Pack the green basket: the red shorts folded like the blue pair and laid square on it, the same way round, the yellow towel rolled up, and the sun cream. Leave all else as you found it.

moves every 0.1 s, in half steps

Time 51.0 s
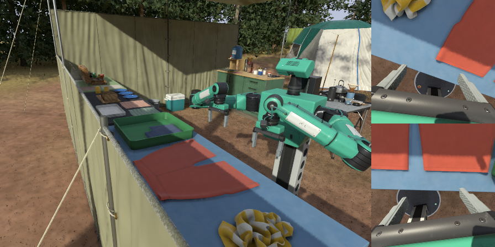C521 R556624576500600501432499574110e526608653 L598619480499600500432499573110e676603447

R502498501 L502498501
B502496504
B507485513
B514472525
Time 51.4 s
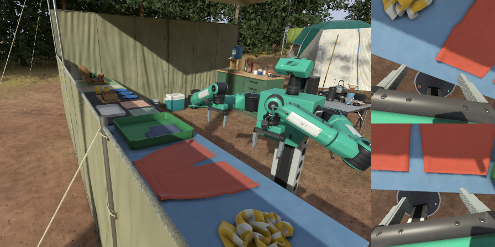C521 R553623574499600501430499572110e522608652 L598619479499600501430499571110e676603448

B520461536
B524454542
B526452544
B526453544
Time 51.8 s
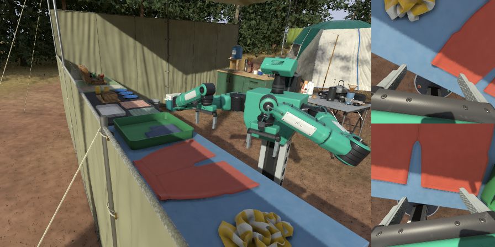C521 R534624565500600501422499562110e497608639 L591619477500600500421500562110e674603455

B521460537
B516469529
B508484516
hold
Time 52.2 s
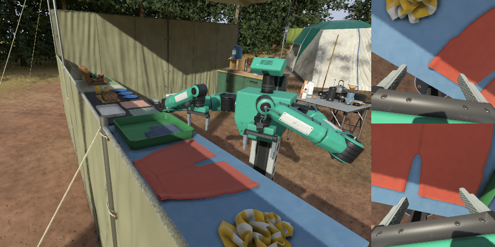C521 R525624559500600501417500556110e480608628 L588619475500600500417500556110e672603460

hold
L504498501
hold
hold
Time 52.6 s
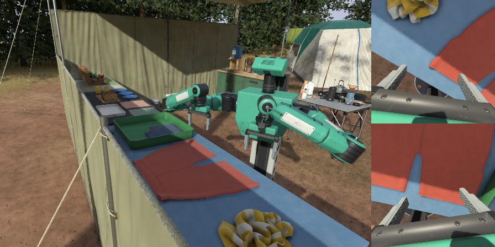C521 R526624559500600501417499556110e480608628 L589619475499600500417499556110e672603460

hold
hold
R496498481500502500497e499492490 L504498505500504500497e499494497
R487500455500502500491e499478476 L502500508500508500491e503488499
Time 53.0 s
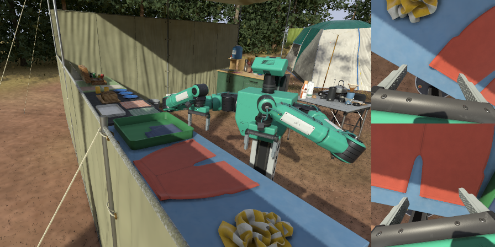C521 R525624556500600501418499557101e480608627 L589619476500600500418500558101e672602460

R478500432500504500500e500464464 L502502511500512500500e504486498
R473502417500506500494 L503504514500516500494
R470504408499506502500e505446453 L503506517500518500500e504490498
R470508408499506502494e506430458 L502510518500516500494e507486500
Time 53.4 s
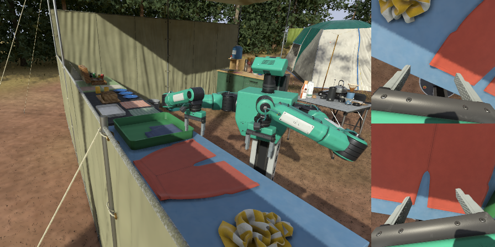C521 R518625538500600502420499560089e480599618 L589621478500600500426500567089e673600460

R468506411497508501500e510456449 L505512518500516500500e507488500
R470512412497508501494e512492438 L503516517500516500494e506496499
R468516411497508501500 L502520516500516500500e507488500
R468520411497510501493 L502524518500514500493e512478501
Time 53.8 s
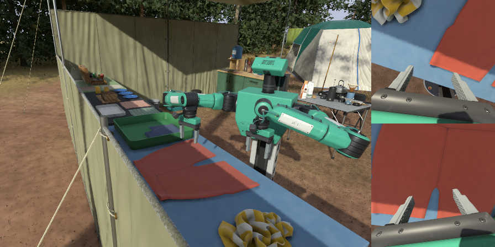C521 R511628518500600501424500565076e483594606 L589625482500600500434500575076e675597460

R471522413497510501500 L503524517500514500500e512478501
R471524413499510502493 L503528517502514501493e510488499
R468528414499510502500 L503534517502512501500e506502499
R470534415497510501493 L505540518500512500493e501516498
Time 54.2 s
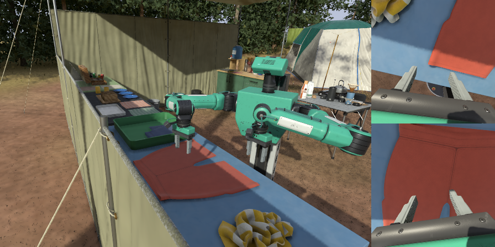C521 R504634500500600501429499571062e488595591 L590632486500600500442500581062e677594460

R469538417497512501500 L503544517500510500500
R470540420499512502493 L502546516499508502493
R470544422499514502500 L503552517500508500500
R469548424497514501493 L504554515500506500493
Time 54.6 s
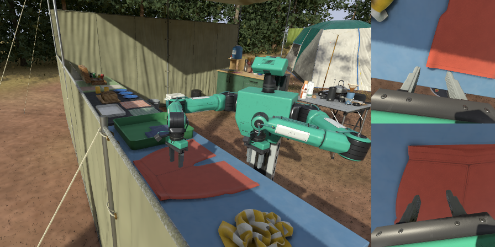C521 R496643482500600501437499577048e495598576 L590643489500600500447500585048e678600459

R470554430497514501500 L504558515
R472562433499514502494 L504564515500502500494
R476572443499514502500 L503574514
R481578456497512501500 L503576509e504536501
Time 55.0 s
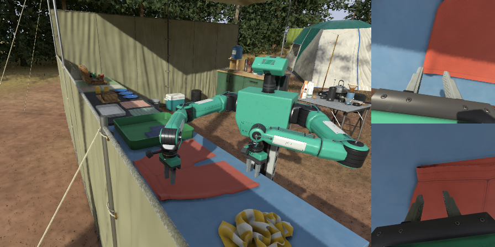C521 R490658468500600500445500583042e507603561 L591658491500600500448500586042e678608460

R487564472497510501500 L503560507
R491546484499506502500 L503542507
R497522493 L501520506
R502508501500502500503 L501506503499500502503
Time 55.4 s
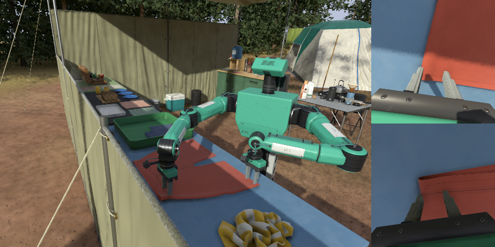C521 R488666465500600500448500585043e513608555 L591666492500600500448500586044e678612460

hold
R502498504500500500495 L501498503500500500495
hold
hold
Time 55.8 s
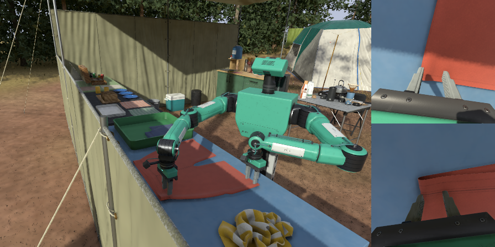C521 R488666465500600500448499586040e513608555 L591666492500600500448500586040e678612460

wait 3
R502496504 L501496503
hold
R501496506
hold
